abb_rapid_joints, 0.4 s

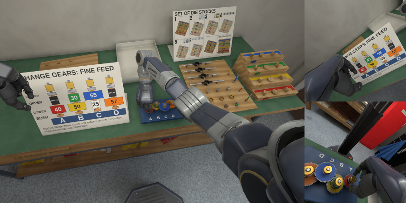R joints -3 60 -30 26 46 -115 -145, 507 -103 63, -1 -1 -100, -96 27 1, 14, tips 15 27 124, 15 67 126, 6 43 74, -10 40 66, -21 39 60. L joints 76 95 -66 122 80 -83 48, 422 258 348, 0 0 -100, -100 0 0, 14, tips 15 -27 124, 15 -67 126, 7 -44 74, -10 -40 66, -21 -39 59. Torso joints 682. Base. Head -14 54. Camera 104 -17 683, 56 -14 -81, -25 -97 0
T_ROB_R: MoveAbsJ [-2.8,60.1,-29.9,26.1,45.8,-115.0,-145.3], vmax, fine, tool0;
T_ROB_R: g_MoveTo 13.7;
T_ROB_R: Set_thumb [15.2,26.7,124.0];
T_ROB_R: Set_index [14.9,67.2,125.9];
T_ROB_R: Set_middle [6.5,43.5,74.1];
T_ROB_R: Set_ring [-9.8,39.9,65.9];
T_ROB_R: Set_little [-21.4,39.2,59.8];
T_ROB_L: MoveAbsJ [75.9,95.5,-65.7,122.1,80.1,-82.7,47.7], vmax, fine, tool0;
T_ROB_L: g_MoveTo 13.8;
T_ROB_L: Set_thumb [15.2,-26.7,124.4];
T_ROB_L: Set_index [15.2,-67.4,125.5];
T_ROB_L: Set_middle [6.5,-43.7,73.8];
T_ROB_L: Set_ring [-9.8,-40.0,66.0];
T_ROB_L: Set_little [-21.0,-38.5,59.5];
Set_torso [682.0];
Set_base [0.0,0.0,0.0];
Set_head [-14.3,54.4];

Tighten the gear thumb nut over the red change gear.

T_ROB_R: MoveAbsJ [-2.7,60.1,-29.9,26.1,45.8,-114.9,-145.3], vmax, fine, tool0;
T_ROB_R: g_MoveTo 5.8;
T_ROB_R: Set_thumb [15.3,32.7,124.0];
T_ROB_R: Set_index [14.6,63.1,125.5];
T_ROB_R: Set_middle [6.4,43.7,74.2];
T_ROB_R: Set_ring [-9.9,40.0,66.0];
T_ROB_R: Set_little [-20.7,39.3,59.3];
T_ROB_L: MoveAbsJ [75.8,95.5,-65.7,122.0,80.1,-82.7,47.6], vmax, fine, tool0;
T_ROB_L: g_MoveTo 13.5;
T_ROB_L: Set_thumb [15.1,-26.8,124.4];
T_ROB_L: Set_index [15.1,-66.8,125.5];
T_ROB_L: Set_middle [6.4,-43.0,73.8];
T_ROB_L: Set_ring [-9.9,-40.4,65.8];
T_ROB_L: Set_little [-21.4,-39.0,58.7];
